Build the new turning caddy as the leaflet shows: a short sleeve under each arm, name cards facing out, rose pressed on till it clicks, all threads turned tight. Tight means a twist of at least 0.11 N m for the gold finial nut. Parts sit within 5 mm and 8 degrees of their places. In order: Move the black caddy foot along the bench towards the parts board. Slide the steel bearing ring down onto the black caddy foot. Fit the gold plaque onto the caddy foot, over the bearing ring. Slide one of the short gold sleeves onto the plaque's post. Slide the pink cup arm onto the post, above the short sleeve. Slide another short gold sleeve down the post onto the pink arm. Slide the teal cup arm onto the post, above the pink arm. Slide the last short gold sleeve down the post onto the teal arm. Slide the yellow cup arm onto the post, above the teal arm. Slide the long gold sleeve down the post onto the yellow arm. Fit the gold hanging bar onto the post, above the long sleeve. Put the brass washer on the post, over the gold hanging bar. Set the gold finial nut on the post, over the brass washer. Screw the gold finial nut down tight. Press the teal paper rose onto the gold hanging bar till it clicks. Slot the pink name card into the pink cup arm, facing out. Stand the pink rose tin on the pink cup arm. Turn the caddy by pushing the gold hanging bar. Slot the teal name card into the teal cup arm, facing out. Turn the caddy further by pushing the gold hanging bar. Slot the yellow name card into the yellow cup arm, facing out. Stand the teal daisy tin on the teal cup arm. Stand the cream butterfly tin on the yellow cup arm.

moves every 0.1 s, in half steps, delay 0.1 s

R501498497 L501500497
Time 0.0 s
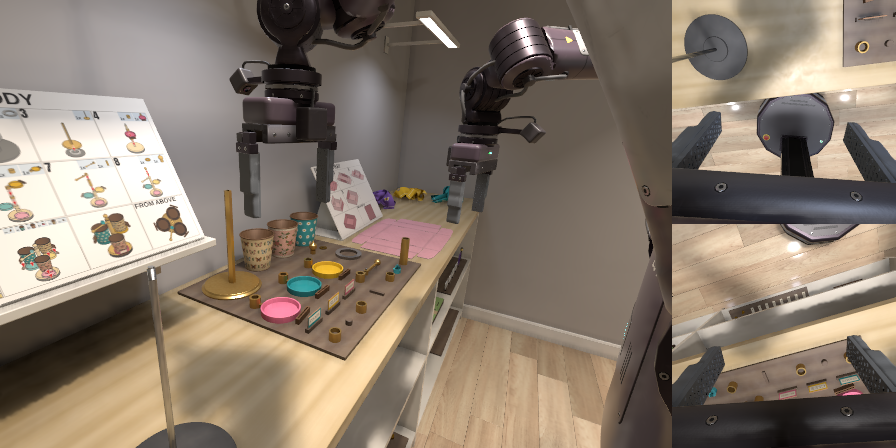C517 R563541403500600500434500424110e639471396 L487528358500600500565500576110e520465287

R501496497 L501496497
R501488497e496488500 L501486497e499490505
R501474497e497474502 L502474496e497476502
R502464496e495464503 L502464496e497466502
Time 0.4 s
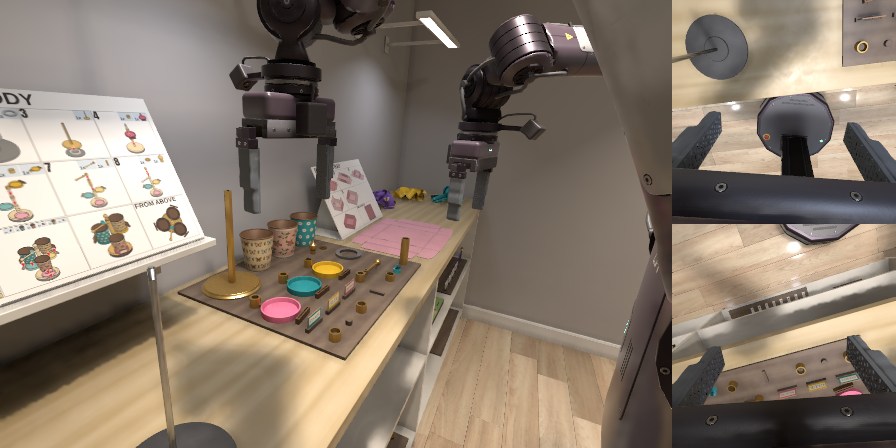C517 R563539403500600500434500424110e639470396 L487526358500600500566500576110e521464287

R502456496e495458499 L500456496e501460506
R501446497e494454494 L501448497e508458509
R501448497e494456497 L501450497e506460510
R501456497e493458500 L501456497e502462508
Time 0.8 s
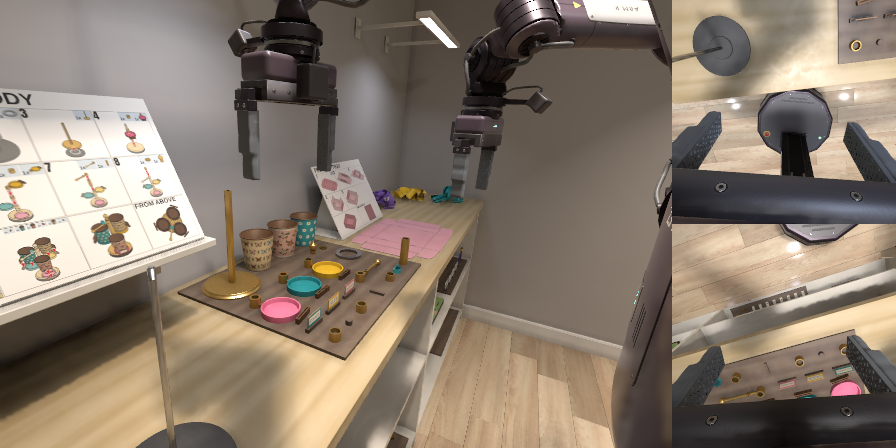C517 R563528403500600500434500424110e639461396 L487516358500600500565500576110e521455287

R501460497e494460501 L501460497e499462505
R501460497e494458501 L501460497e499462505
R501458497e496458500 L501460497e499462505
R501458497e496458500 L502460496e500462504
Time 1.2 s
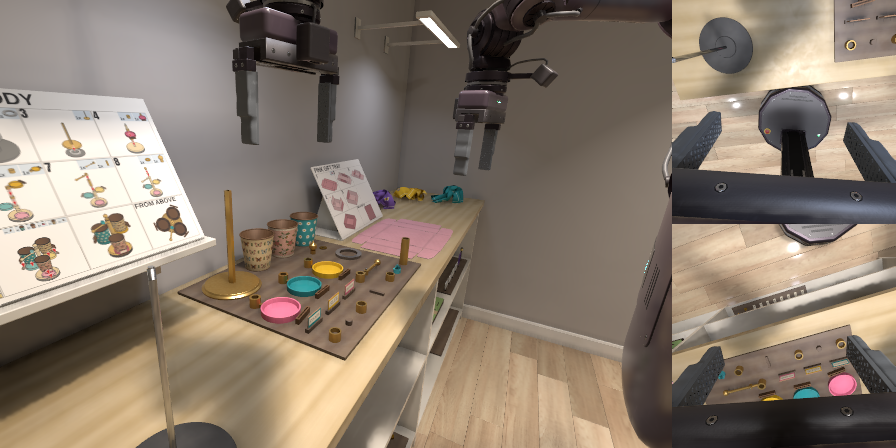C517 R563519403500600500434500424110e639452395 L487507358500600500565500576110e522445288

R501458497e494460501 L502458496e500462504
R501458497e494460501 L501458497e499462505
R501460497e494460501 L501460497e499462505
R500460496e496460500 L501460497e499462505
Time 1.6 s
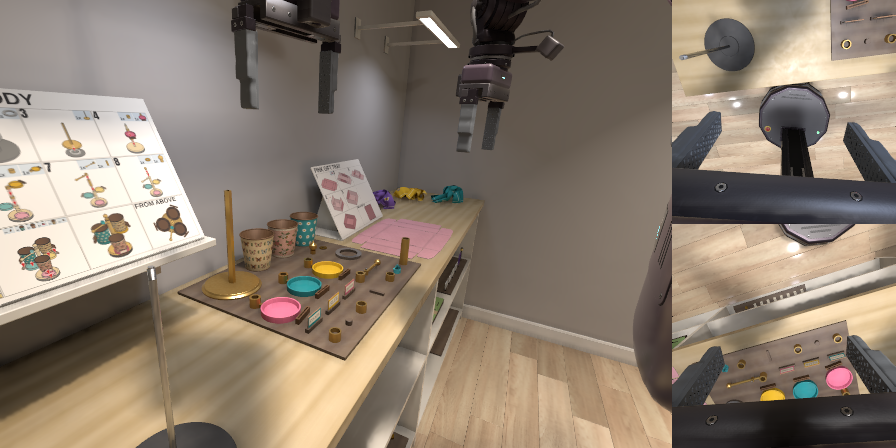C517 R563509403500600500434500424110e639442395 L487497358500600500565500576110e522436288

R500460496e496460500 L500460496e498462504
R501460497e496460500 L501460495e498462504
R502460496e495460503 L502462496e498462504
R502464496e496462505 L501464497e493462504
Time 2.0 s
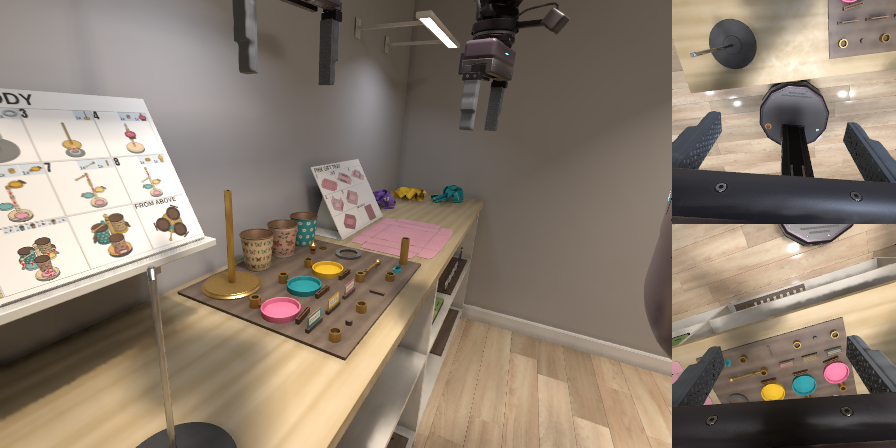C517 R563502403500600500434500424110e639433395 L487490358500600500565500576110e522427287

R501472497e495466507 L501472497e489466502
R501482497e494478506 L501484497e492480502
hold
R501498497
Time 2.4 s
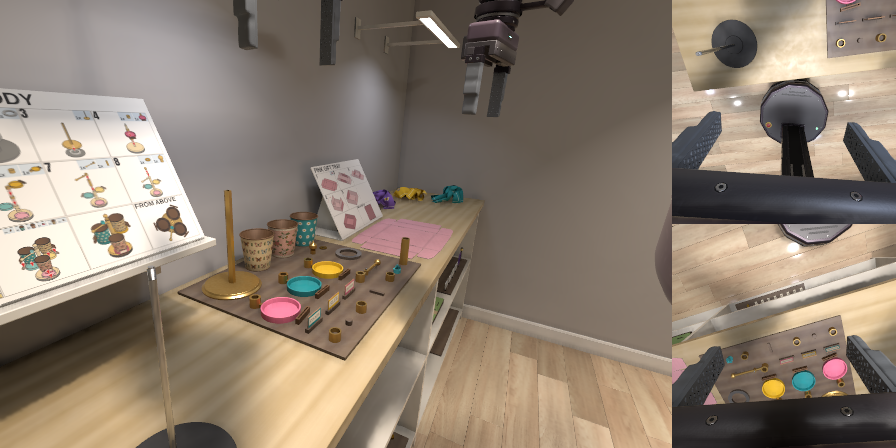C517 R563496403500600500434500424110e639426397 L487484358500600500566500576110e520420287

hold
hold
hold
B500499502
B500495508
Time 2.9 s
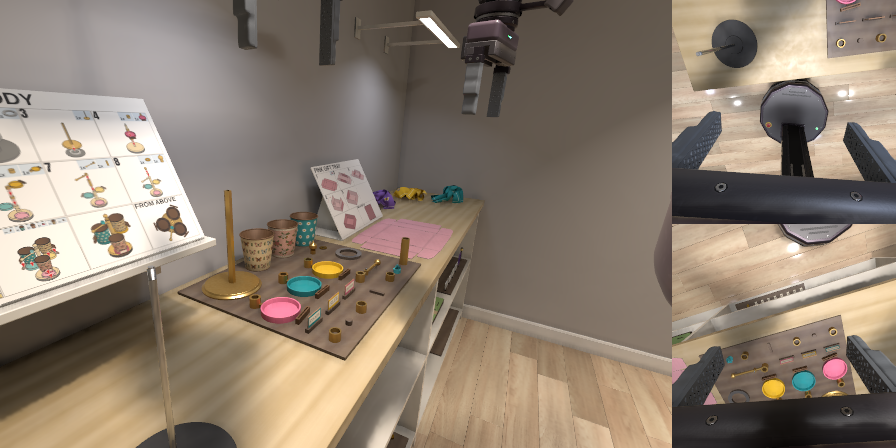C517 R563496403500600500434500424110e639427397 L487484358500600500565500576110e520420287

B499489518
B499482530
B499475540
B498469549
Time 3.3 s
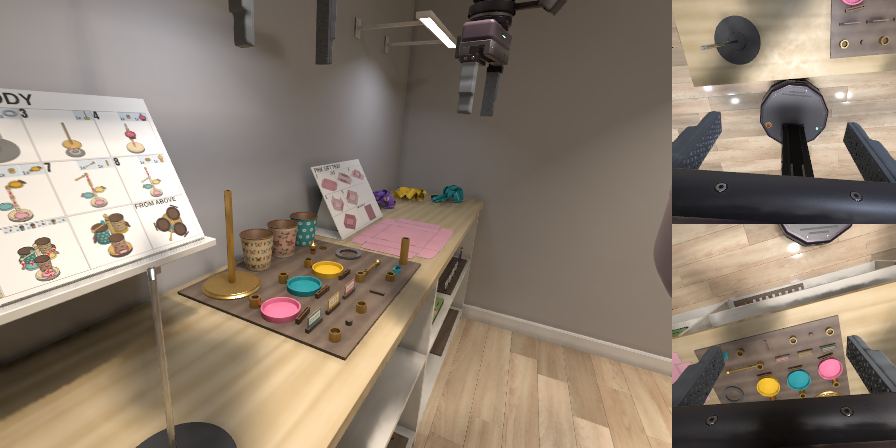C517 R560496404500600500439500421110e637426402 L487484355500600500561500579110e524420286

B498465557
B499461564
B499457569
B499455573
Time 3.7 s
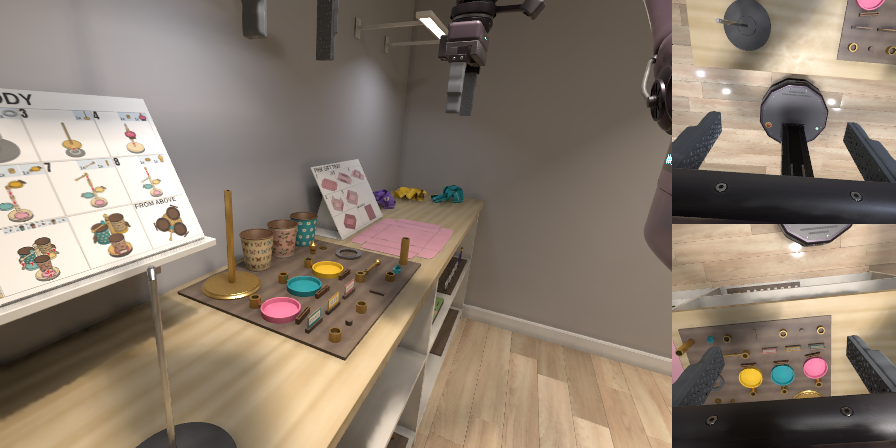C517 R553496407500600500453500412110e629426418 L490484346500600500547500588110e538420284

B500454576
B500453577
B499453576
B499455573
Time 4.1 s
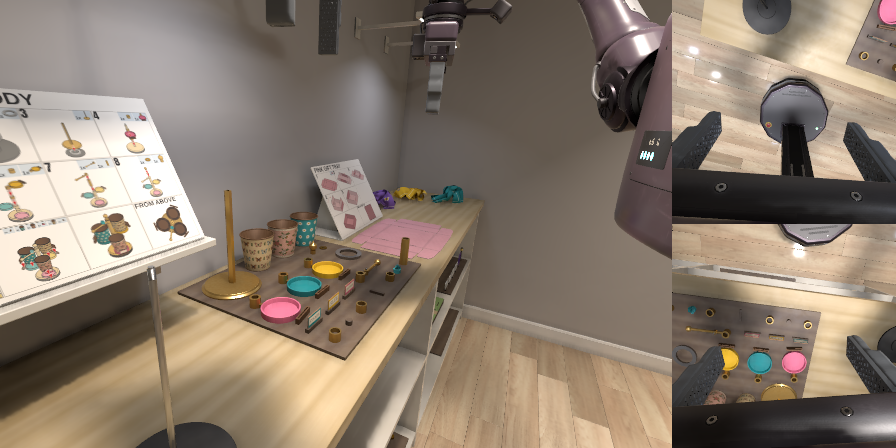C517 R542496409500600500475500403110e613426437 L494484335500600500525500597110e556420286

B499457569
B499461564
B499465558
B499470549
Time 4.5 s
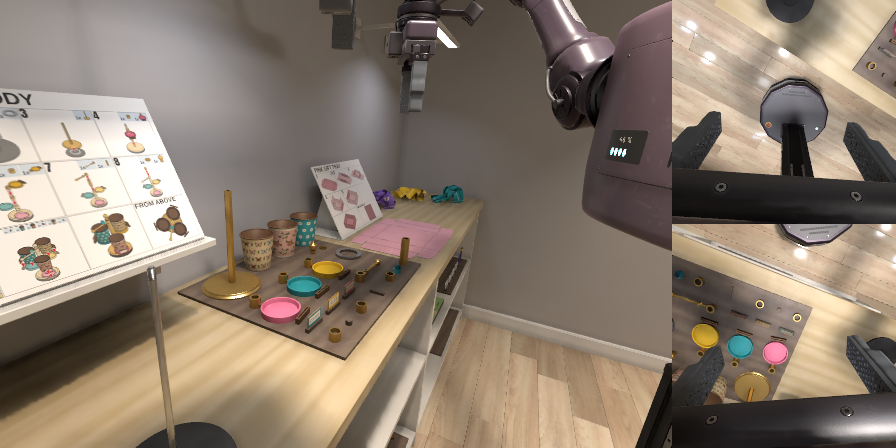C517 R532496409500600500497500400110e595426451 L502484327500600500503500600110e572420292

B499476540
B499482530
B499488520
B499495509
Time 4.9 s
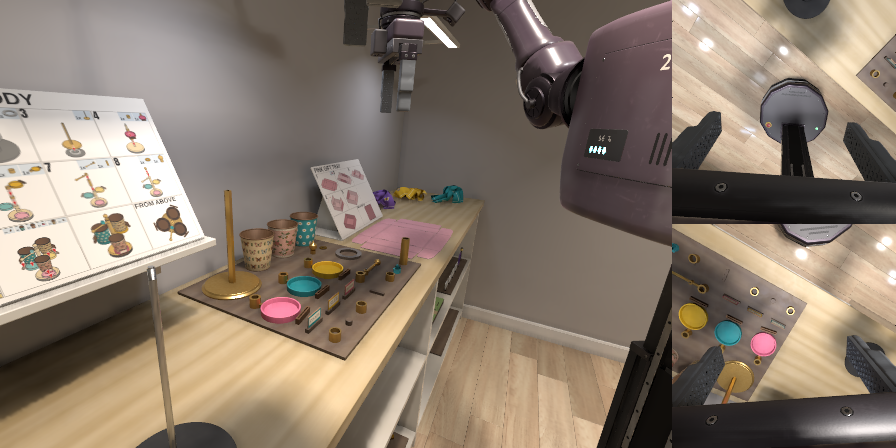C517 R525496408500600500510500400110e583426458 L506484322500600500490500600110e581420296

hold
hold
hold
hold
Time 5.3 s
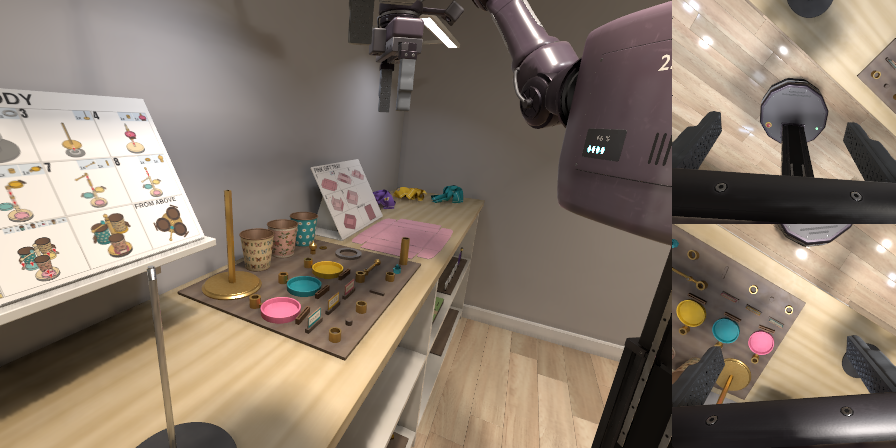C517 R525496407500600500511500401110e581426458 L507484321500600500489500599110e582420297

hold
hold
R503498501500498500500
R499500503499496503500
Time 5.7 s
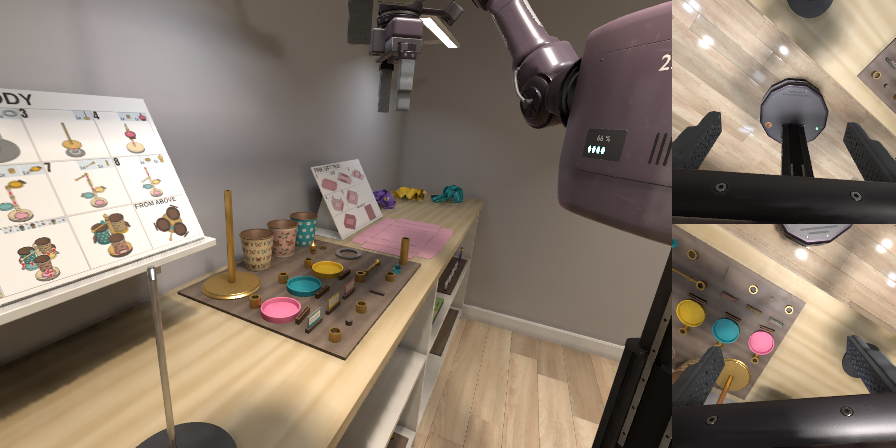C517 R525496407500600500511500401110e581426458 L507484321500600500489500599110e582420297

R495500507498492504500
R492500514498490504500
R488502519497486506500
R485504522496482509500e511508515
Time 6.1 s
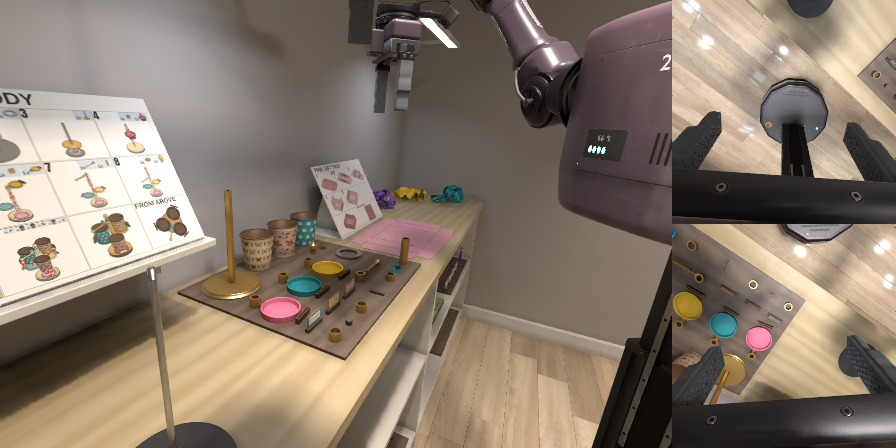C517 R523496409498600498517499401110e582428460 L507484321500600500489500599110e582420297

R483506526496478509500e515508517
R480506530495476512500e515512521
R479508531494472513500e515518526
R478510534495470515500e514522529
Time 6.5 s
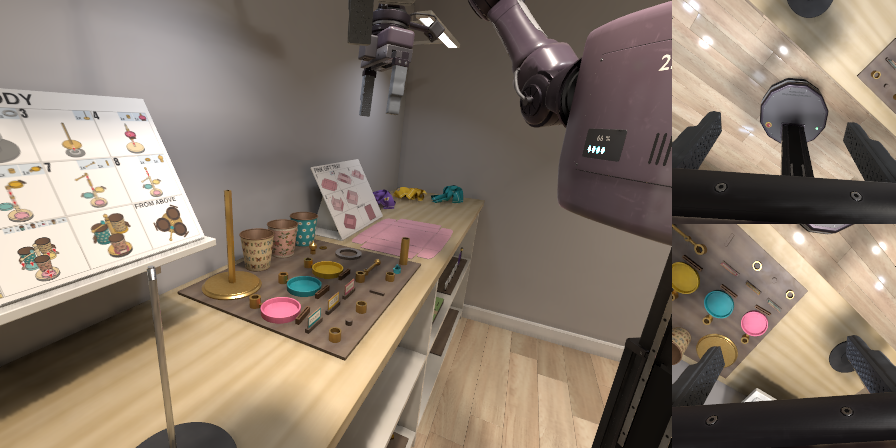C517 R519498415491599494533497406110e586430465 L507484321500600500489500599110e582420297

R475514536496468516500e515524530
R475516536497464518500e518526531
R475520533498460520500e518530531
R476524530497458523500e517536534
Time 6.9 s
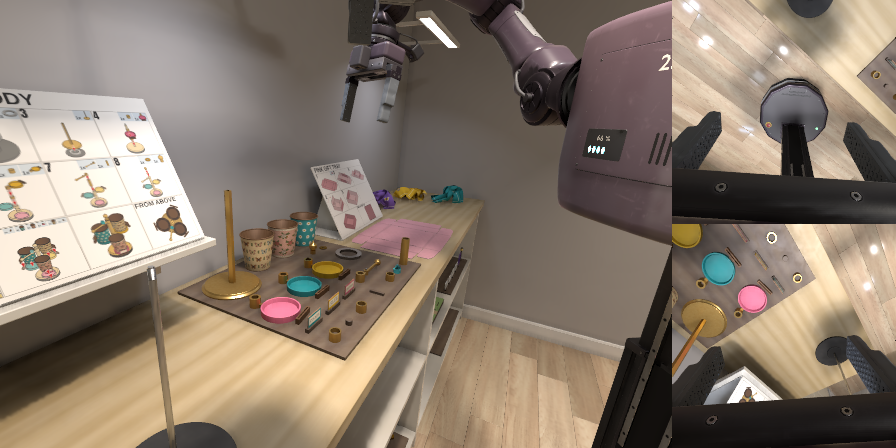C517 R513501423482597486556499417110e591436473 L507484321500600500489500599110e582420297

R475528529499458526500e517542537
R475530524500456528500e515544533
R475534517501454530500e512550532
R475536508502452531500e509552532
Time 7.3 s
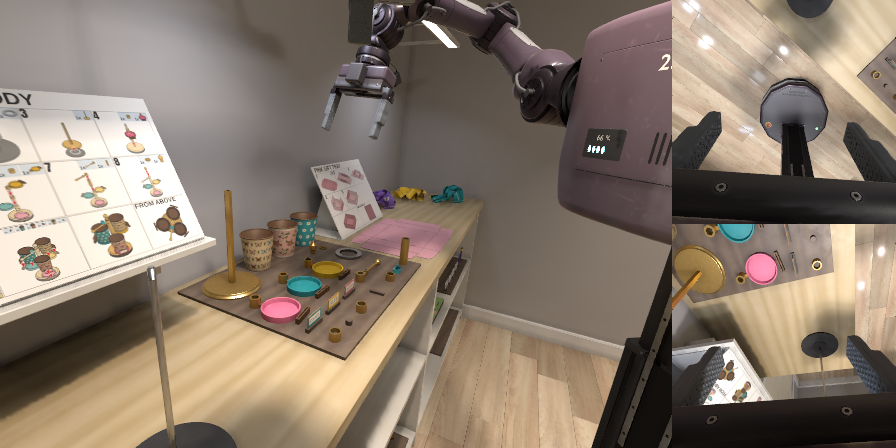C517 R506508430470593477580511441110e595445481 L507484321500600500489500599110e582420297

R474538499503450533500e506556529
R474540492505450536500e504560526
R475540482507452540500e500564523
R478540471510452541500e493564520
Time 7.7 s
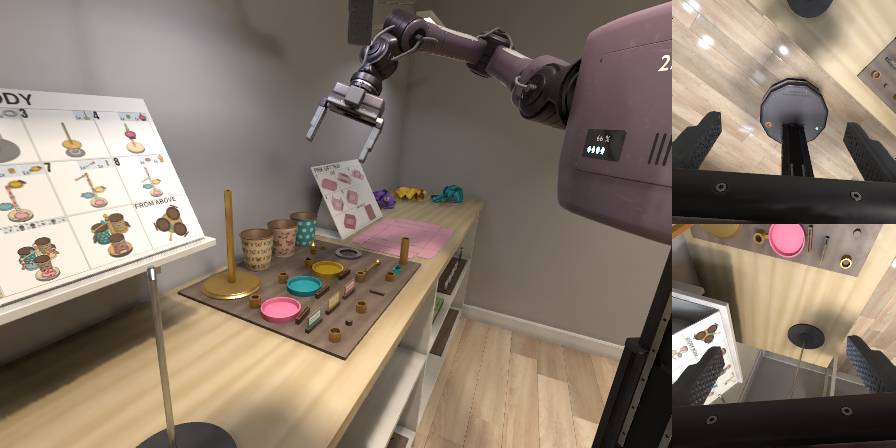C517 R500517431459584465591534475110e597459488 L507484321500600500489500599110e582420297

R478544462510454541500e487568517
R480550458513458541500e484572512
R483558459517466537500e481574511
R488566460520474530500e473570505
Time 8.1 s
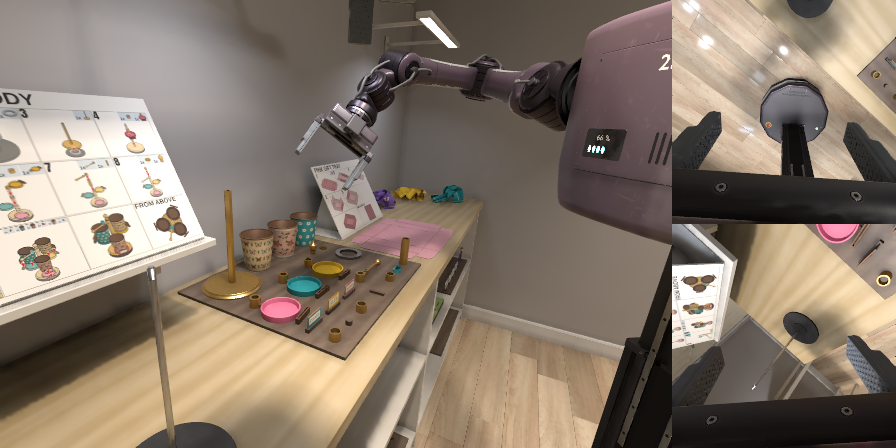C517 R494527423449573454578561509110e596473492 L507484321500600500489500599110e582420297

R493568460521478525500
R500568456524478521500
R505564449526476520500e463560492
R511560443527474519500e458544488
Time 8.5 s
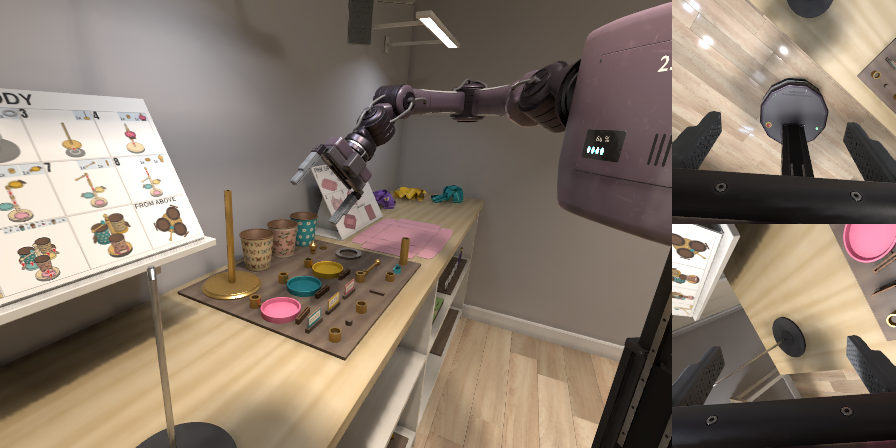C517 R491543414443569455561572534110e590488492 L507484321500600500489500599110e582420297

R513556439529474518500e454540485
R517554439529472518500e454538481
R523550440531472517500e453528479
R524544442532470516500e450524478
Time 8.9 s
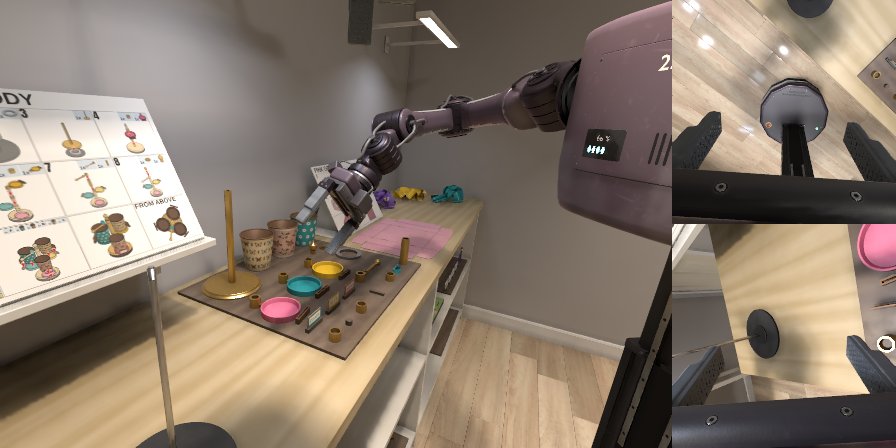C517 R493554403442570458544570557110e581496489 L507484321500600500489500599110e582420297

R527540447532470516500e453522474
R528536453533470518500e455514475
R529532458532470516500e455508475
R527528463532472516500e457506474
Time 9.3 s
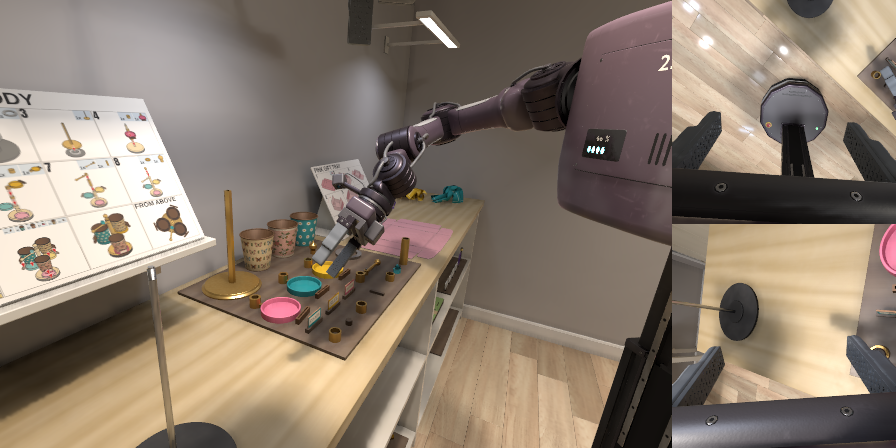C517 R499565389442573463516554583110e570500484 L507484321500600500489500599110e582420297

R527526470531474514500e460502475
R524522477529476513500e463496476
R522520482529476513500e466496478
R521516488528478512500e471498478
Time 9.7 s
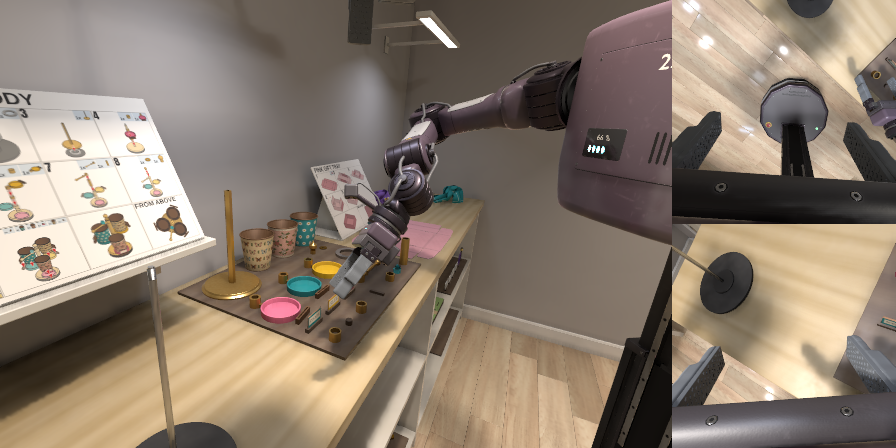C517 R504571383441575469492533594110e562501479 L507484321500600500489500599110e582420297

R517514490525482511500e470496480
R517512493522484510500e474496480
R514508496519486509500e480494486
R511506498516488507500e484494489
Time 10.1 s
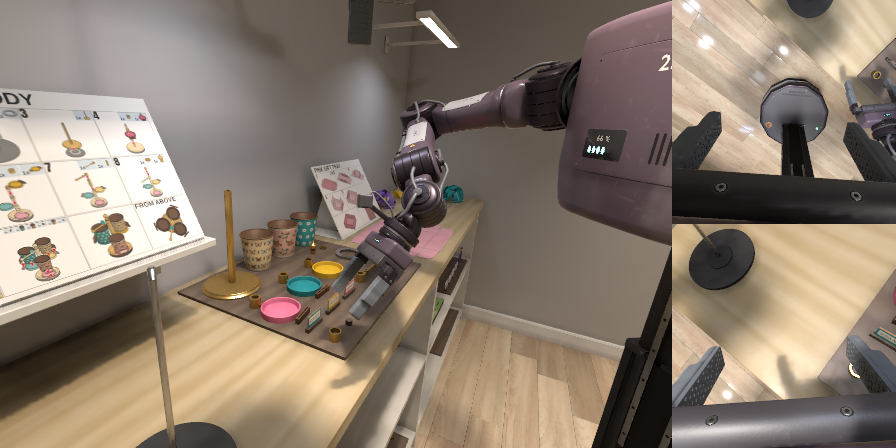C517 R507575381438575475476512596110e556500474 L507484321500600500489500599110e582420297

R508504498512490505500e487494489
R506504499509494504500e489498493
R504502500506496503500
hold
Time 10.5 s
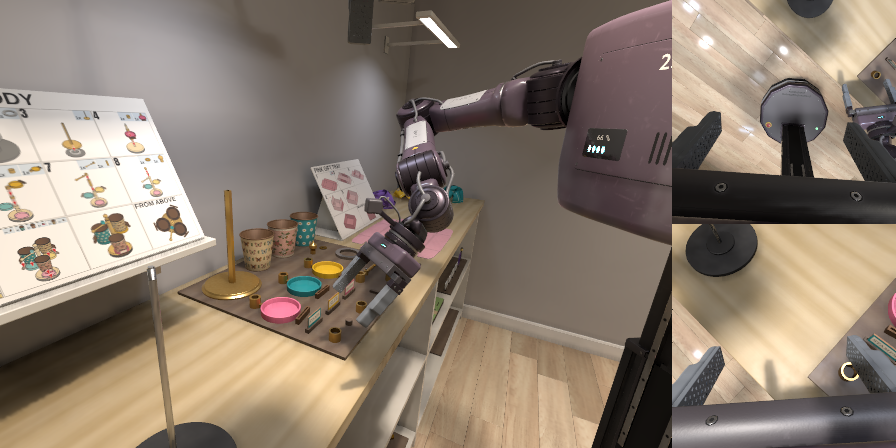C517 R509576381437574478468501595110e553498472 L507484321500600500489500599110e582420297

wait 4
R503498498
hold
R503498498
hold
hold
R498500492500500500460
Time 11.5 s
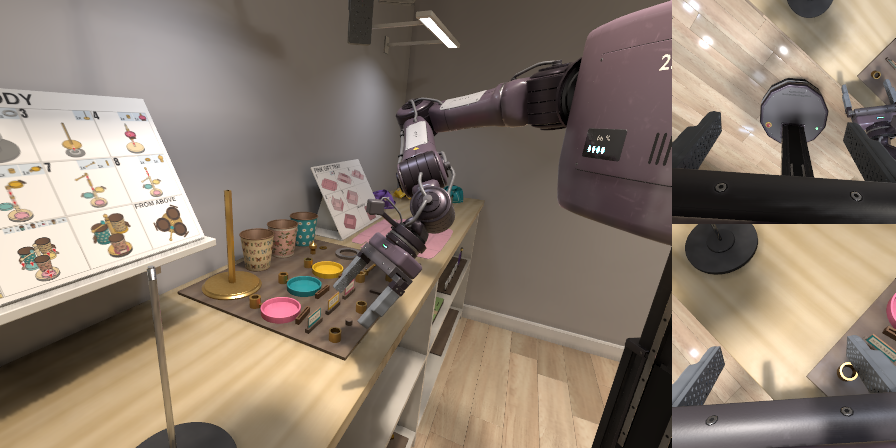C517 R509576381437574478467500594110e553499472 L507484321500600500489500599110e582420297

R487500482500500500460
R472504468500500500460
R458506453
R446508439500500500460
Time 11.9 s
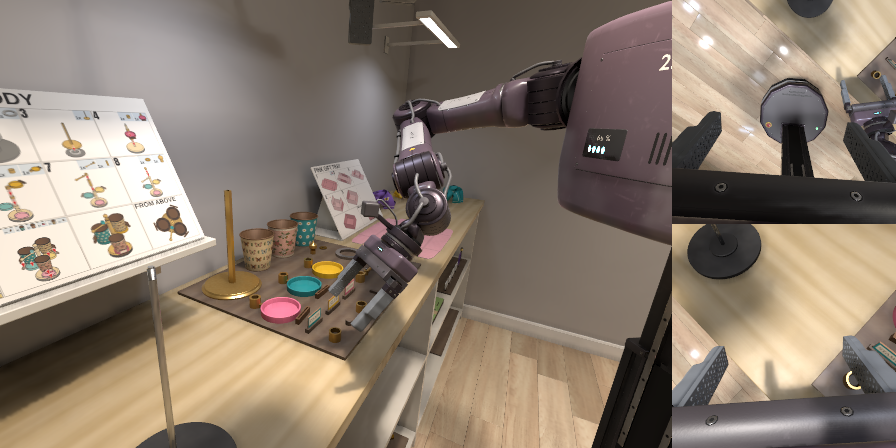C517 R506577377437574478467500594096e550500468 L507484321500600500489500599110e582420297

R439508431500500500460
R435508429500500500468
R434508427
R434508427e464508419
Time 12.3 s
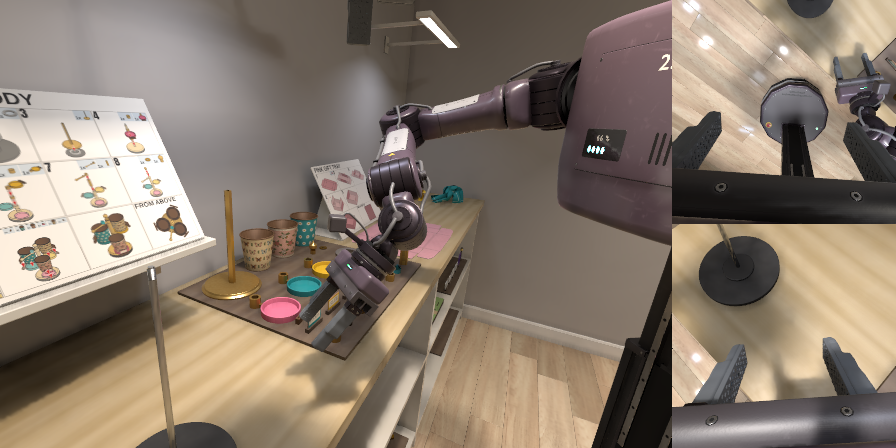C517 R492580363437575478467500595060e540504453 L507484321500600500489500599110e582420297

R435508429
R435508429
R436508431
R443506438
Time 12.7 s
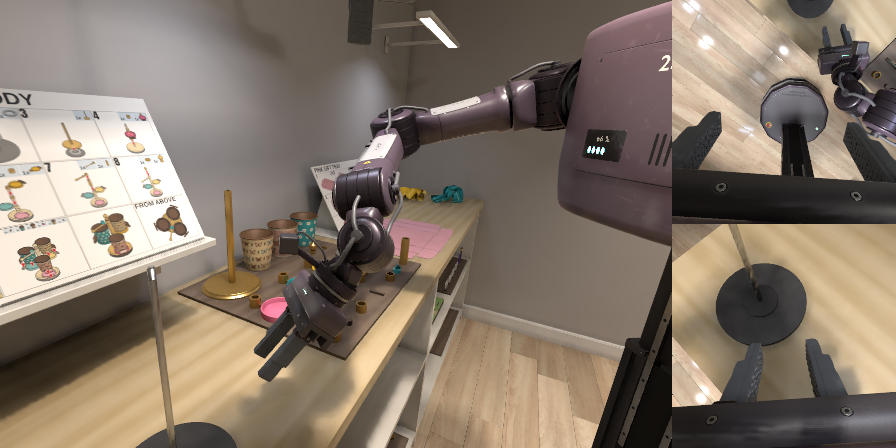C517 R478582348437575478467500595038e533507435 L507484321500600500489500599110e582420297

R455506450
R469502467
R483500482
R493498492
